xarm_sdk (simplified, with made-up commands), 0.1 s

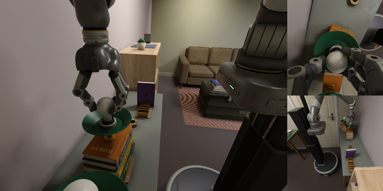R 556 200 293, 1 0 -100, -95 -30 -1, 51, tips 0 -34 176, 30 23 177, 0 40 179, -30 24 177. Base. Camera 385 532 510, 13 -88 -46, -99 -16 2
arm.set_servo_cartesian([555.9, 200.1, 293.2, -179.6, 0.2, -72.7])
arm.set_gripper_position(282)
arm.move_thumb(0.0, -34.0, 176.0)
arm.move_index(30.3, 23.3, 177.3)
arm.move_middle(0.0, 39.9, 178.6)
arm.move_ring(-30.3, 24.3, 177.1)
base.move(0.0, 0.0, 0.0)

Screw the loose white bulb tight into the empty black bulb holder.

arm.set_servo_cartesian([551.9, 198.5, 294.0, -179.7, 0.2, -78.5])
arm.set_gripper_position(308)
arm.move_thumb(0.0, -37.0, 176.0)
arm.move_index(30.3, 27.3, 177.3)
arm.move_middle(0.0, 42.8, 178.6)
arm.move_ring(-30.3, 28.3, 177.1)
base.move(-0.1, 0.0, 0.0)
